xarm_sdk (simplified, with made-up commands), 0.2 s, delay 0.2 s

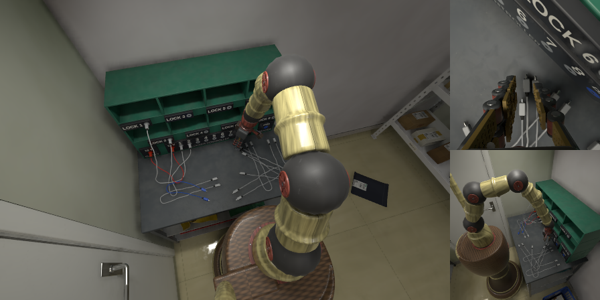R 593 -50 891, 13 14 -98, 72 -69 0, 25. Base. Camera 44 173 1825, 48 -13 -87, -26 -97 0
arm.set_servo_cartesian([592.9, -50.1, 890.7, -179.9, -11.0, 46.4])
arm.set_gripper_position(161)
base.move(0.0, 0.0, 0.0)

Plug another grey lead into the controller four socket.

arm.set_servo_cartesian([588.6, -53.0, 885.1, -179.9, -11.0, 46.4])
base.move(0.2, 0.0, 0.0)
